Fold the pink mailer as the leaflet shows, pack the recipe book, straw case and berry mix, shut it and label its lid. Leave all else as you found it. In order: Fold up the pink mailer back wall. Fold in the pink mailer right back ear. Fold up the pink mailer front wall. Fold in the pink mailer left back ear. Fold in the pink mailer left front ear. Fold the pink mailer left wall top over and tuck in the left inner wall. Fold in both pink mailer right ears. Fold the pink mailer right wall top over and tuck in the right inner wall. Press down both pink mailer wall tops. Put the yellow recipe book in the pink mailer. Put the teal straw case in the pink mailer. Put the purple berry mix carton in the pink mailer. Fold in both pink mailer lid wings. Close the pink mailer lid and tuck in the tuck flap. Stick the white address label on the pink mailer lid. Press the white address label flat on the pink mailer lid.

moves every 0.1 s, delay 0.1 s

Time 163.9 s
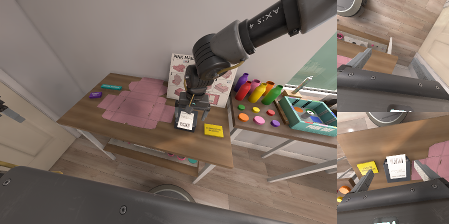C550 R525604329500600500402500518110e563492298 L334595322500600500402500518110e353511265

hold
R500498500 L500498500
R500494500e500494500 L500494500e500494500
R500488500e500488500 L500488500e500488500
R501482500e500481500 L500481500e500482500
R501477499e501477499 L501476499e500478500
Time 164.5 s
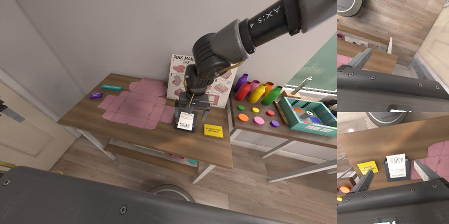C550 R525604329500600500402500518110e563492297 L334595322500600500402500518110e353510265

R501471500e501473497 L501471499e501474500
R500473500e501475498 L500473499e501475500
R500476500e500477500 L500476500e501477500
R500479500e500479501 L500479500e500478500
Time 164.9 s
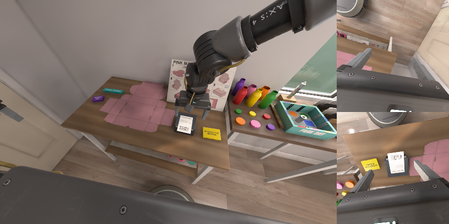C550 R525602329500600500402500518110e564491297 L334593322500600500402500518110e353510265

R500478500e500477500 L500478501e500477500
R500477500e500477500 L500477500e500477500
R500476499e500476500 L501475500e500476500
R501476499e500477500 L501476499e500476500
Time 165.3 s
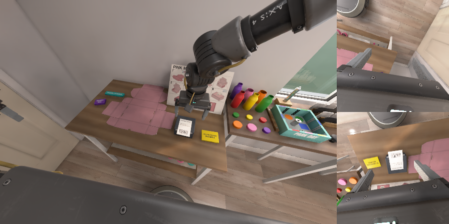C550 R525603329500600500402500518110e564491297 L334594322500600500402500518110e353510265

R501477500e500477500 L500476499e500477500
R501477500e500477500 L500477500e500477500
R500478500e500478501 L500478500e500478500
R500479500e500478501 L500479500e500478500
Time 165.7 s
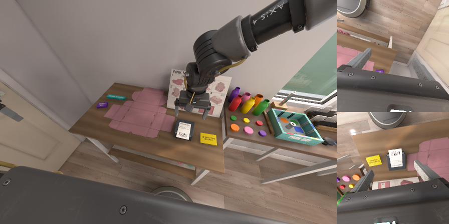C550 R525602329500600500402500518110e564491297 L333593322500600500402500518110e353510265

R500479500e500478501 L500478500e500478500
R500476500e500477500 L501476500e500477500
R500476500e500477500 L501476500e500477500
R500479500e500478501 L500479500e499478500
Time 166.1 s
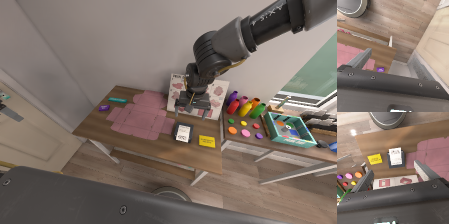C550 R525603329500600500402500518110e564491297 L334594322500600500402500518110e353510265

R501484500e499481503 L500484500e498481500
R500490500e499487503 L500490500e498488500
R500496500
hold
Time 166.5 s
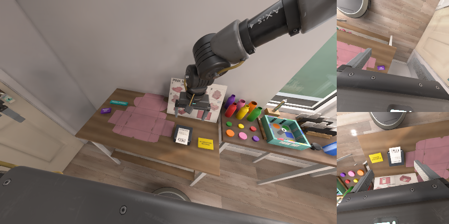C550 R525605329500600500402500518110e563492298 L334596322500600500402500518110e353511265

hold
hold
R508507497499516500490
R516516496498532500500e525519514
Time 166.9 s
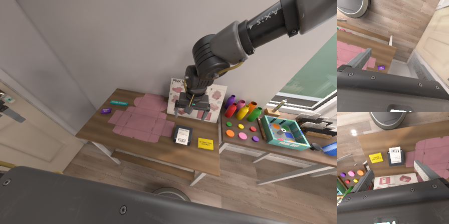C550 R525605329500600500402500518110e563493298 L334596322500600500402500518110e353511265

R520522495497541501500e539532520
R521523496497541501500e540534518
R521523496497541501500
R520523495497542500500
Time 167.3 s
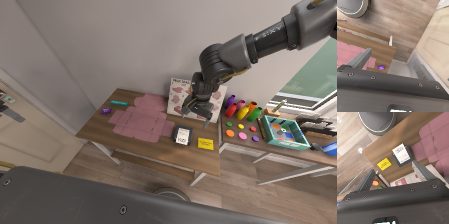C550 R531612327498600497421501561100e576502304 L334596322500600500402500518110e353511265

R518522494497542500500
R518522494497542500500e532529507
R519522496498541500500e532532506
R520523497498541501500e531529503
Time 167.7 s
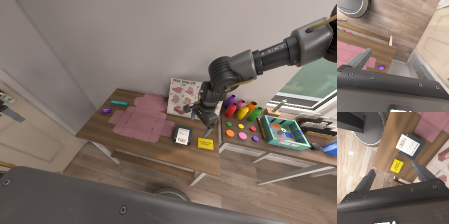C550 R539621325496600494467504594100e587513307 L334595322500600500402500518110e353511265

R520523497497541501500
R519523496497542501500
R518522495497542500500
R518522495497542500500
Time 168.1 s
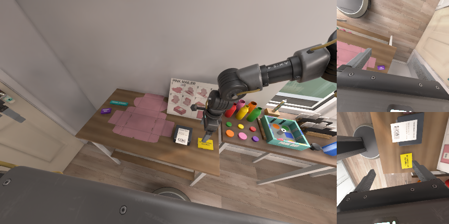C550 R546630324491599494522508597100e598524308 L333596322500600500402500518110e352511265

R518522496497541500500
R520523496497542500500e522522494
R520523497498542500500e521521493
R519523497498541501500e526529490
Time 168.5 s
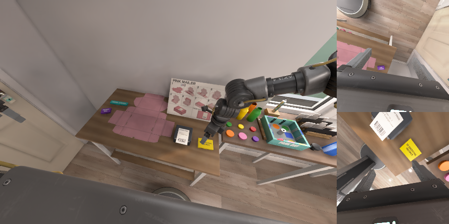C550 R554639322488599496571511569100e608534306 L334596322500600500402500518110e353511265

R519522496498541501500e527534488
R520522496497542501500
R520522497497541500500
R519522497497539500500
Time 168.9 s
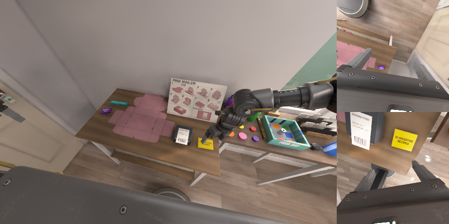C550 R561648320486599500597514520100e618545301 L334595322500600500402500518110e353511265

R512514498498526500500
R505505499
hold
hold
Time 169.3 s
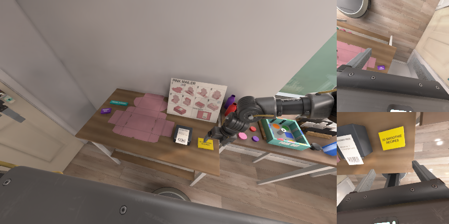C550 R566654320486599502598514483100e623551298 L333595322500600500402500518110e352511265

hold
R500500500500500500500 L501500499
L501504498500500499500
L502513496500500498500
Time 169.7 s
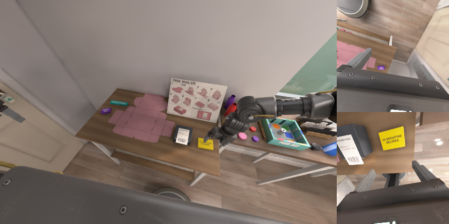C550 R566654320486599502598514483100e623551298 L334595322500600500402500518110e353511265

L504523494499501496500
L508534492499501495500
L513543491499502493500e487531495
L521552491499503492500e485541495
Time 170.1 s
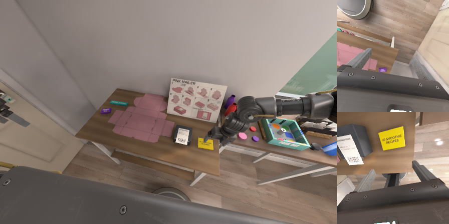C550 R566654320486599502597514483100e623551298 L335604320505600499402505519110e350516264

L530559494499505490500e486548499
L542565497499507489500e488554503
L553566503499510488500e492557510
L567566508499513488500e497561520
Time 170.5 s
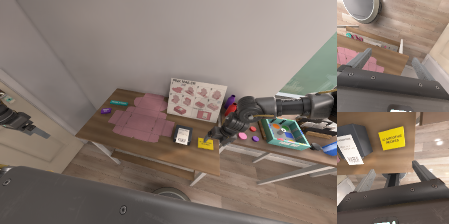C550 R566654320486599502597514483100e623551298 L346626317517598497405517524110e345534263

L579564512500516488500
L590557517501518488500e510558535
L598548519502521489500e518556544
L605537523504525490500e526548552
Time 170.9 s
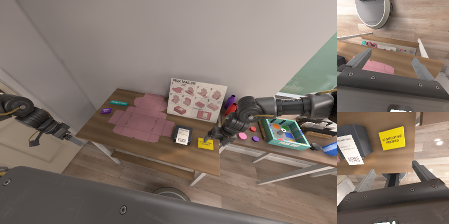C550 R566654320486599502598514483100e623551298 L375651321532594491416533542110e346558273

L606527520506527492500e532539556
L604516519507528494500e538528559
L599507516509529497500e544518562
L590499514510529499500e548507561
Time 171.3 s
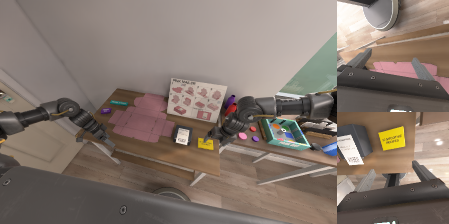C550 R566654320486599502598514483100e623551298 L417663329538591484440537571110e358574294

L581494510511529500500e550497558
L568491508511528502500e551488553
L557489506512526503500e551482547
L546488505512524505500e548478540
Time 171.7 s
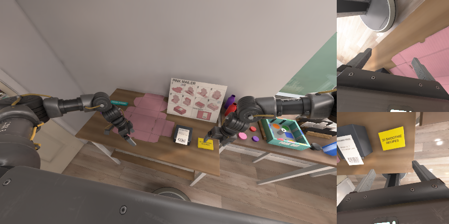C550 R566654320486599502598514483100e623551298 L446662333533593483469528591110e377574317

L536488505511521505500e544475533
L528489505510519506500e540475527
L520490506509516506500e535475521
L514491505508513505500e530477516
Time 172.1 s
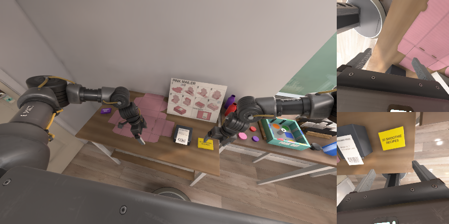C550 R566654320486599502598514483100e623551298 L465657335521597490502509600110e396565331

L509493504507510504500e522481511
L506495503505507503500e515487507
hold
hold
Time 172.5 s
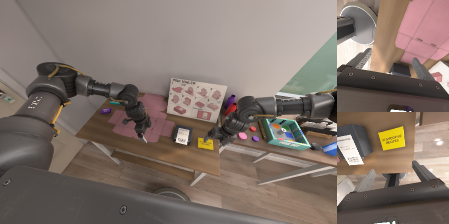C550 R566654320486599502597514483100e623551298 L469655337514599497516500599110e405558336

hold
hold
L500499500500501500500
hold
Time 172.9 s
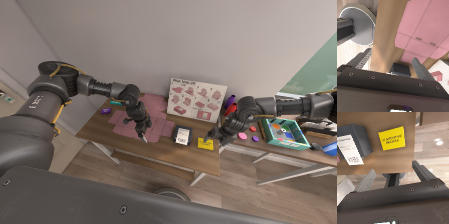C550 R566654320486599502598514483100e623551298 L470655337514599498517500599110e406557336

B500500503
B500500509
B500500518
B500500527
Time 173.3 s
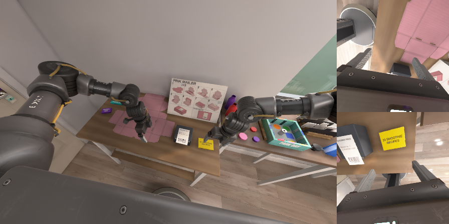C550 R566654320486599502597514483100e623551298 L469654337514599498518500598110e406557336

R498500500 B500500536
L498500499 B500500543
L498500499500499500500 B500500549
B500500557
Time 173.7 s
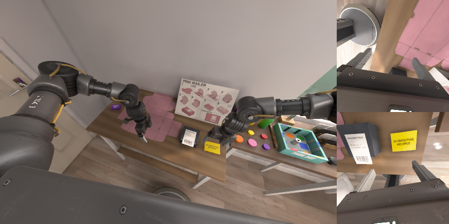C550 R566654320486599502597514483100e623551298 L469654337514599498518500598110e406557336

R499499500 B500500563
B500500568
B500500573
R499500500 B500500577
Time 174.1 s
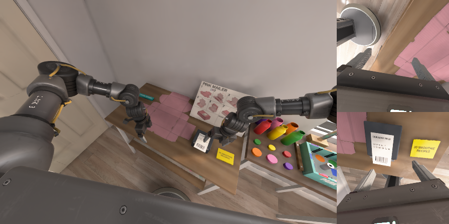C550 R566654320486599502597514483100e622551298 L469654337513599498517500599110e405557336

B500500579
R500500500 B500500583
B500500584
B500500585
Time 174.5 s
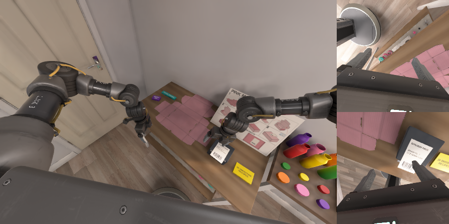C550 R566654320486599502597514483100e620551302 L469654337514599498517500598110e402557333

L499500500 B500500584
B500500583
B500500581
B500500577
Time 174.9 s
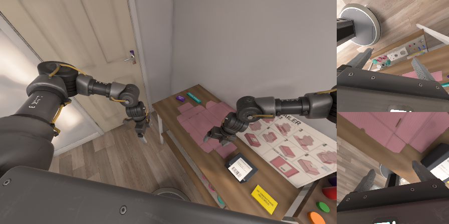C550 R566654320486599502598514483100e623551298 L469654337514599498517500598110e406557336

B500500574
B500500569
B500500564
B500500558
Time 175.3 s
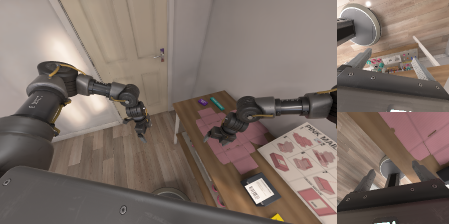C550 R566654320486599502598514483100e623551298 L469654337514599498517500598110e406557336

B500500551
R501500499 B500500543
L502500499 B500500536
B500500528
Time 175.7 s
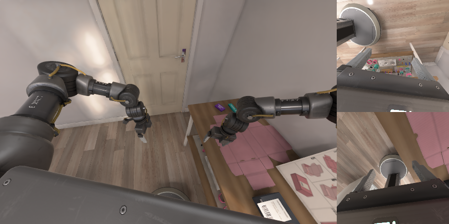C550 R566654320486599502598514483100e623551298 L469654337514599498517500598110e406557336

B500500519
R501500499 L501499500 B500500511
R502500499 B502500503
B508500500
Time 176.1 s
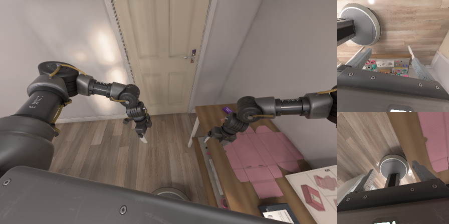C550 R566654320486599502598514483100e623551298 L470655337514599498517500598110e406557336

L501500501 B516500499
B526500500
B536500500
B544500500
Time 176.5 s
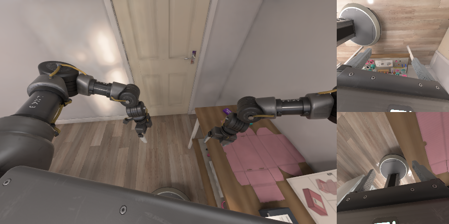C550 R566654320486599503598514483100e623551300 L470654338514599498517499598110e406557338

B551500500
R500500501 B556500501
B562500501
B565500501
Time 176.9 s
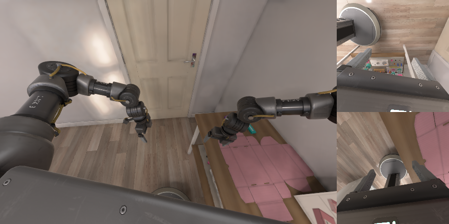C550 R566654320486599502598514483100e624551302 L470654338514599498517500598110e407557340

B568500501
B568500501
B568500501
B567500501
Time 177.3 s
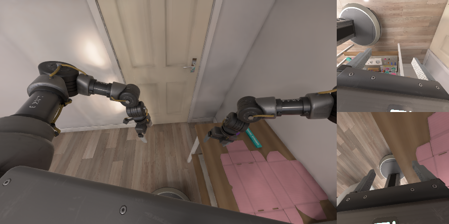C550 R566654320486599502598514483100e623551298 L470654337514599498517500598110e406557336

B564500500
B559500500
B553500501
B546500501
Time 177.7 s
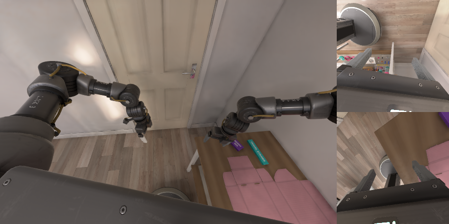C550 R566654319486599502597514483100e623551301 L470654337514599497517500598110e407557339

B539500500
B530500500
B521500500
B512500500
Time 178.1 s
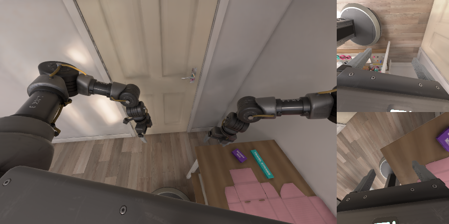C550 R566654319486599502597514483100e623551297 L470655337514599497517500598110e406557335

B504500499
B500500494
B499500486
B500500477
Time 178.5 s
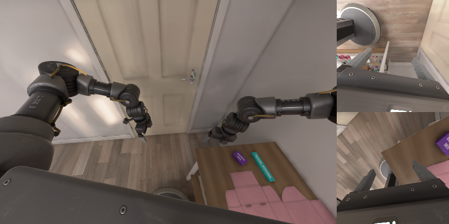C550 R566654319486599502598514483100e623551297 L470655337514599497517500598110e406557336

L502500501500501500500 B500500469
R502501501 B500500462
B500500455
B500500449
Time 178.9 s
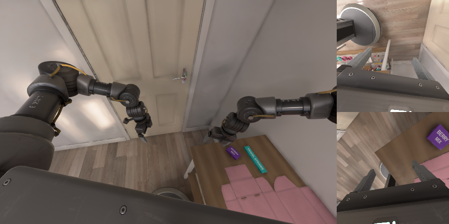C550 R566654319486599502598514483100e623551298 L470654337514599497518500598110e406557336

B500500443
R501500499 L501500500 B500500436
B500500432
B500500426
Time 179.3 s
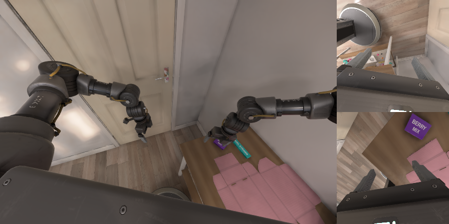C550 R567654320486599502598514483100e625551295 L470654337514599498518500598110e409557339

L501500499 B500500423
B500500419
B500500417
B500500415
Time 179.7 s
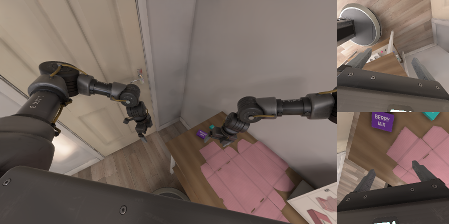C550 R567654319486599502597514483100e623551298 L470654337514599498518500598110e406557336

R500500499 B500500415
B500500415
B500500415
B500500417
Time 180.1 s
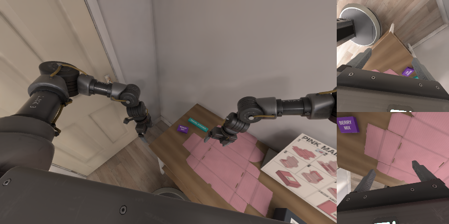C550 R567654319486599502597514483100e623551298 L470655337514599497518500598110e406557336

B500500418
B500500422
B500500425
B500500429
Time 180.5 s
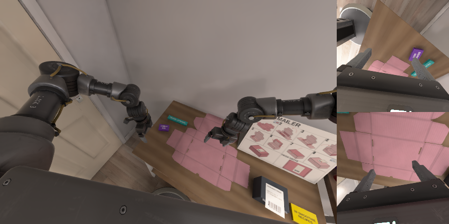C550 R567654319486599502597514483100e623551298 L470654337514599498518500598110e406557336

B500500435
B500500440
B500500446
B500500452
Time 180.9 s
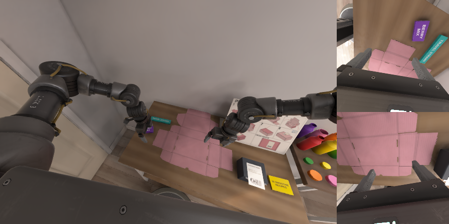C550 R567654319486599502597514483100e623551298 L470654337514599498518500598110e406557336

R499499500 L499500500 B500500459
B500500467
B500500474
R499500501 L498500499 B500500482
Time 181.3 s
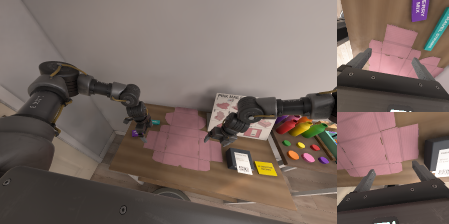C550 R566654319486599502597514483100e624551297 L470654337514599498518500598110e407557337

R498500501 B500500490
hold
R499500500
hold
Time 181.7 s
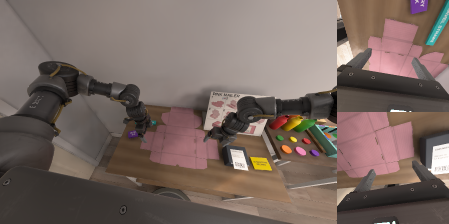C550 R566654320486599502597514483100e623551298 L470654337514599498518500598110e406557336

hold
hold
R496517518500500499500 L522515499500500499490
R492534537500499497500 L543529498500499498500
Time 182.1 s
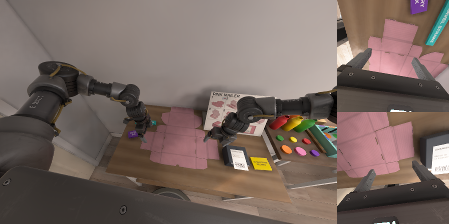C550 R566654320486599502598514483100e623551298 L470654337514599498518500598110e406557336

R489546550499499496500 L558540497499499498500
R489546552499499496500 L557539499499498498500
R489546551500499496500 L558539497500499497500e555532501
R489544547501498496500 L557538495501499497500
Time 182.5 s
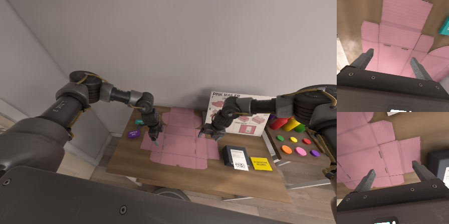C550 R563667333490599501598510483100e609562307 L486666336516599497517501599100e424569339

R490541540501499496500 L555537495501499497500
R492538533501499497500 L551538496500499497500
R496532520 L535535499500499498500
R498524509 L517530500
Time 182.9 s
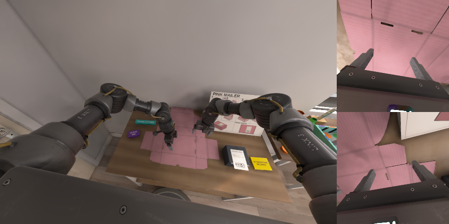C550 R559685353495600500599505485100e588576312 L510682335520598497515500599100e444582336

R500513502 L504523500
L500517499
R500503500500500500500 L499512499
hold
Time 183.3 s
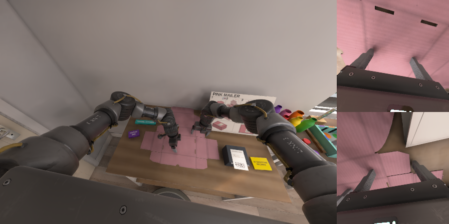C550 R559691355496600501599504485100e583581313 L515691335521598497515500599099e450589334

hold
R497501501
R493500501
R493500502
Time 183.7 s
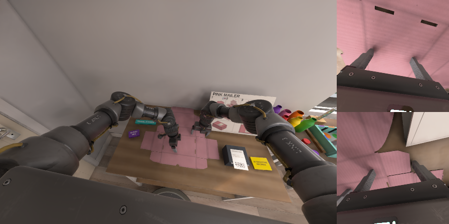C550 R559691355497600501599503485100e582582313 L515691335520598497515500599099e450589334

R496500503
R496496502500500502500
R496491502501500505500
R496485502501500508500
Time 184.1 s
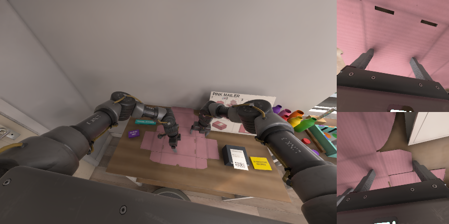C550 R557691355497600501599503485101e581581313 L515691335520598497515500599099e450588334

R494481502501500510500
R491476503501500512500
R488473503501500513500
R483472504501499512500
